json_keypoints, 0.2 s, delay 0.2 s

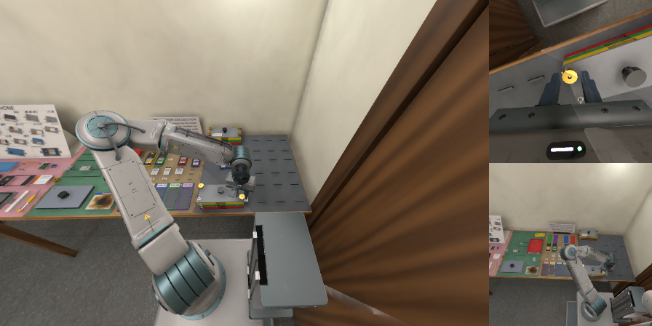R -73 -303 95, 0 0 -100, 97 -26 0, 32. Base. Head -91 47. Camera -78 70 704, -1 -68 -74, -100 2 0
{"arm": {"points": [-73.3, -302.9, 215.1, -98.6, -296.7, 95.1, -48.2, -310.2, 95.1]}, "base": [0.0, 0.0, 0.000], "head": [-1.591, 0.827]}

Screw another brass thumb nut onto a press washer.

{"arm": {"points": [3.9, -320.0, 253.0, -20.3, -329.8, 133.0, 28.6, -311.4, 133.1]}, "head": [-1.590, 0.827]}
